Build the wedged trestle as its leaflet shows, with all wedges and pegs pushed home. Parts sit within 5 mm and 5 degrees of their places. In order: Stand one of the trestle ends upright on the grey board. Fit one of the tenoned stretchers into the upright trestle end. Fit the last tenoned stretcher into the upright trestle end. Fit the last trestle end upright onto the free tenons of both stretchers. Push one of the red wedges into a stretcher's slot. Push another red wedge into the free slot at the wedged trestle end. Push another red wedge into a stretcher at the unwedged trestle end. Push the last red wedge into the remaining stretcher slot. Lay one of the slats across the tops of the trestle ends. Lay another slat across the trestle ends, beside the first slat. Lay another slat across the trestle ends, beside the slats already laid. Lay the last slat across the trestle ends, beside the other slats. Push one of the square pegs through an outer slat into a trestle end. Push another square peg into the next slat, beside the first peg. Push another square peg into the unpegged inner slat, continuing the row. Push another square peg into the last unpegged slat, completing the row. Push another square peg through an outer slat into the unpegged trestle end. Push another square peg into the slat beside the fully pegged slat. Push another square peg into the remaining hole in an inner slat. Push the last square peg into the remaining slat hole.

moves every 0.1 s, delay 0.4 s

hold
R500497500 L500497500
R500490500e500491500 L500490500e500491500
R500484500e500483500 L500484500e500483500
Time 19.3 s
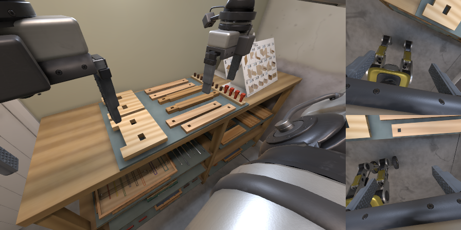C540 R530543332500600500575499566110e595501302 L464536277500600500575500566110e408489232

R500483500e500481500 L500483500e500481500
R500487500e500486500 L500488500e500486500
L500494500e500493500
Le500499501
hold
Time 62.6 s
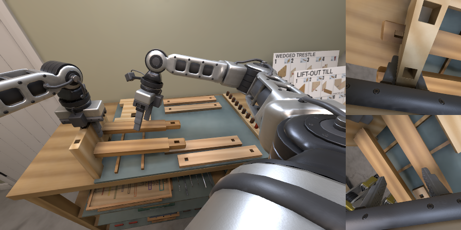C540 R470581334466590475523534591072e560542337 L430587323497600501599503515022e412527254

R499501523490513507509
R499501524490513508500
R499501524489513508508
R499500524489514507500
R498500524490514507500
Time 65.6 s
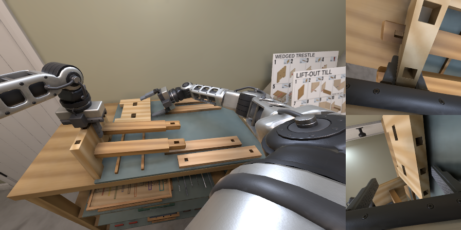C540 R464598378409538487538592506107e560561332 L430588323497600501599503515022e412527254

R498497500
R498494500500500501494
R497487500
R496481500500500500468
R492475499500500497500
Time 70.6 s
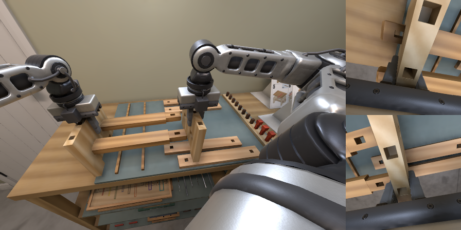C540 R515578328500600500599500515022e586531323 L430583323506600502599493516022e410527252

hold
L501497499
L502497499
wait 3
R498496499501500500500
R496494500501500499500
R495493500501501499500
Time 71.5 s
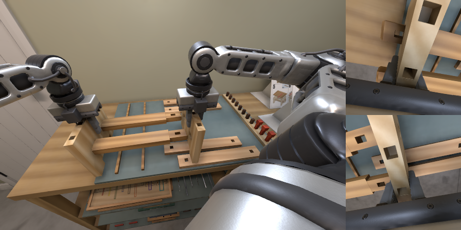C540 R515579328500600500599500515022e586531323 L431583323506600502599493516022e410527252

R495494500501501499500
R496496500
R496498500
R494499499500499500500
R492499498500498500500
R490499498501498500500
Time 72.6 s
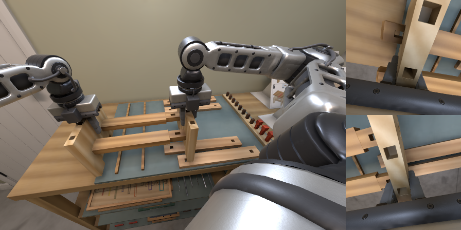C540 R509576327502600501599498516022e579529328 L431583323506600502599493516022e410527252

R492499499500500500500
R482499498499500500500e482493510
R478499497
R479499497
R485499497
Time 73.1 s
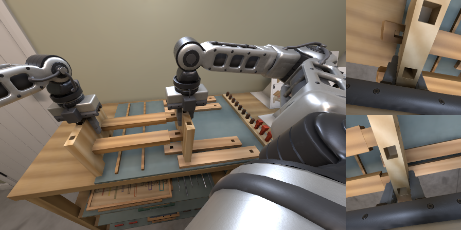C540 R507576327502600501599498516022e578529329 L431583323506600502599493516022e410527252

R492499498
R497498498500501501500 L501496499500501500500
R499498498 L502495500500501502500
R499500497501501502500 L502496500500501504500
R499502497 L501499500500501505500
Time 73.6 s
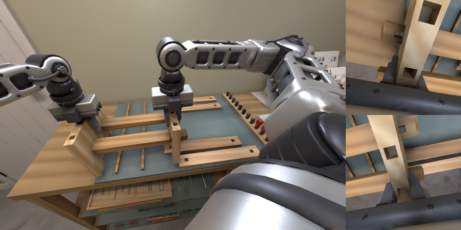C540 R497576326502600500599498516022e568526334 L431583323506600502599493516022e410526252

R499505498 L502504500
R499507499 L502507499
R499509500 L501509499
R499508500 L501509499
R500506500 L502508500
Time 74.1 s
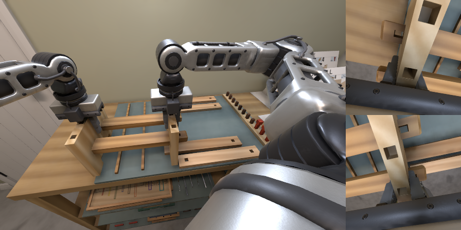C540 R496578325500600500599500514022e568527334 L431583323500600501599500514022e411525253

R500504499 L502505500
L501502500
L501501499
hold
hold
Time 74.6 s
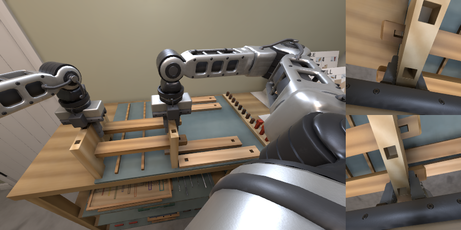C540 R496582325501600500599499515022e568528334 L431588323500600501599500514022e411528253

R499501500500500500522 L501503499500500501522
hold
L501503499500500501500
hold
R501488499 L500488500
R500468499 L499467500
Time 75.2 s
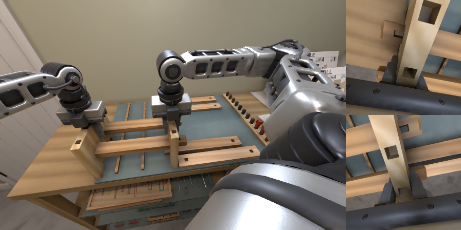C540 R496583325500600501599500514044e567529335 L432589323499600501599501514044e412528254

R503458500500498500500 L499452499501500499500
R508461500499495500500 L498449496502499498500
R517473500499491500500 L495454490504497495500
R526487500500487500500 L490460480507496491500
R533497500500485500500 L484467472510495489500
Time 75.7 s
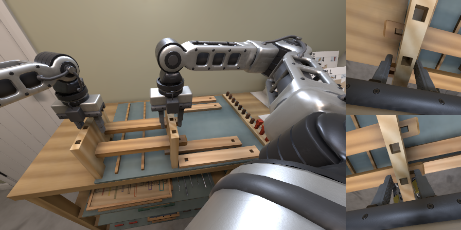C540 R497572325500600501599500516044e567526334 L431577323499600502599500514044e411522253

R538503500500483500500 L482472468511494488500
R542507501500482500500 L482475467511494487500
R544510501500481500500 L481476466511494487500
R545511500500481500495 L480477465511494487500e473507442
R544511500500481500500 L479478464511494487500
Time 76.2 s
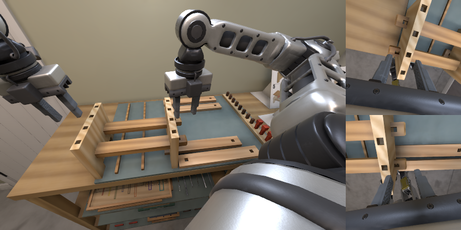C540 R511565325500600500592500539044e582528326 L425556312514597517596482521044e395516235

R544511501500481500497e529518456 L479478464511495488500
R544510501500481500500e525513454 L478480464510495488500
R544509501501482500497e523504450 L476482463510494488500
R544510501501482499500e521493448 L473484462510495489500
R544510501500481499496e516484450 L478488471507497492500
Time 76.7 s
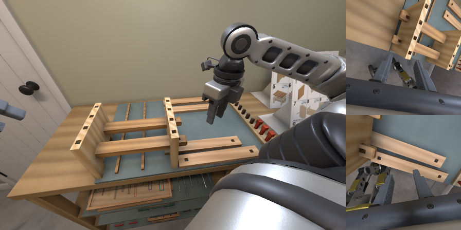C540 R536571325499600500573501568036e602537304 L414543293533585540586455524044e381521204

R545510502500481500500e510484452 L489495487503498496500
R545511502501481500500
R544511501501481500500
R543511501501481500500
R543512501501481500500 L500500500
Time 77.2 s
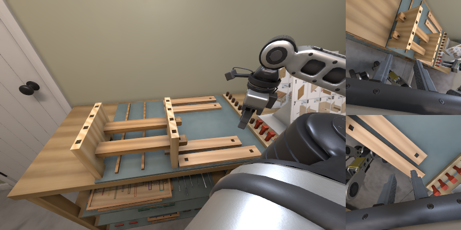C540 R560576326499600500546501589029e612534277 L403536277543572555575438522044e381526181

R542514501500481499500e499507479
R541516501500481499500
R537521501500481500500
R533528500501481500500
R524526500501486499500
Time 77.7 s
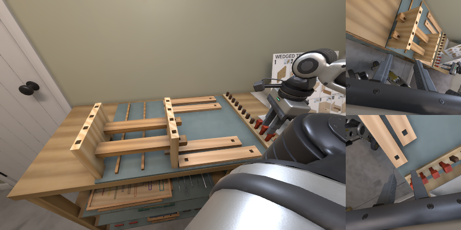C540 R582582326499600500516500599029e612534262 L403536277542572555575438523044e381526181

R511514500500493499500
R502505501
hold
hold
hold
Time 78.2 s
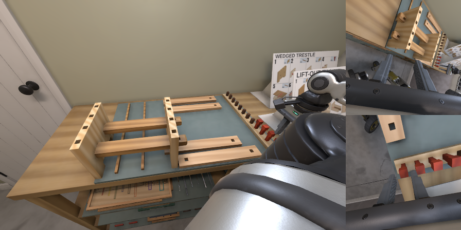C540 R598594326499600500486500599029e611537255 L403536277542572555575438523044e381526181

hold
hold
L499501501
hold
L499500500
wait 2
R501508500501501500500 L500500500
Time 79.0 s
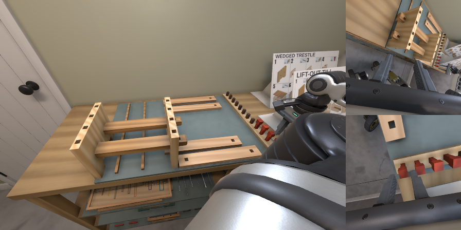C540 R598594327500600500485500599029e611537256 L403536277542572555575438523044e381526182

R502516500
R501514499
R500506500
R500502500
hold
R500500500
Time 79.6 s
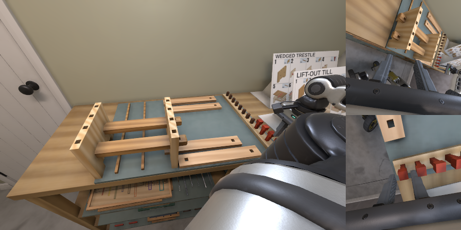C540 R599598327499600501486499599029e611538255 L403536277542572555575438523044e381526182

R500500500500500500478e499505500
Re499505500
R500500500
hold
R500498500
